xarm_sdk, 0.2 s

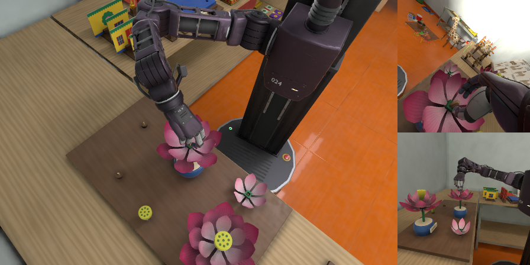R 468 -146 208, 1 0 -100, 20 98 0, 26, tips 13 20 104, 21 59 105, 6 58 105, -8 36 49, -18 34 44. Base. Camera 732 18 752, -46 -24 -86, -52 85 4
arm.set_servo_cartesian([467.8, -146.2, 208.4, 179.9, 0.5, 168.3])
arm.set_gripper_position(273)
arm.move_thumb(13.1, 20.2, 104.0)
arm.move_index(20.5, 59.3, 105.5)
arm.move_middle(5.8, 58.1, 105.0)
arm.move_ring(-8.0, 35.5, 48.6)
arm.move_little(-17.9, 33.9, 44.1)
base.move(0.0, 0.0, 0.0)

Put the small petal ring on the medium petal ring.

arm.set_servo_cartesian([465.6, -118.6, 241.0, 176.8, 6.2, 158.6])
arm.set_gripper_position(274)
arm.move_thumb(12.6, 20.1, 104.0)
arm.move_index(19.8, 58.5, 104.9)
arm.move_middle(5.8, 58.0, 105.0)
arm.move_ring(-8.0, 32.5, 52.6)
arm.move_little(-17.9, 32.9, 46.1)
